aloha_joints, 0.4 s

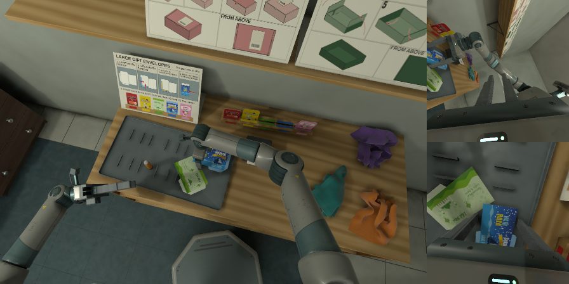R joints 60 10 -82 69 -118 82 -6, 637 -8 20, 0 0 -100, 91 -41 -1, 114. L joints 20 64 -42 96 -10 70 149, 472 261 306, 0 -98 18, -18 18 97, 24. Torso joints 819. Base. Camera 281 1 1131, 35 -6 -93, -14 -99 1
[0.346, 1.118, -0.734, 1.678, -0.178, 1.230, 2.599, 0.19, 1.047, 0.173, -1.434, 1.213, -2.066, 1.425, -0.107, 0.89, 0.819, 0.000, 0.000, 0.000]

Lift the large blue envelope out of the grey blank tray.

[0.346, 1.118, -0.733, 1.677, -0.177, 1.230, 2.598, 0.19, 1.049, 0.167, -1.438, 1.205, -2.067, 1.430, -0.106, 0.72, 0.819, 0.000, 0.000, 0.000]
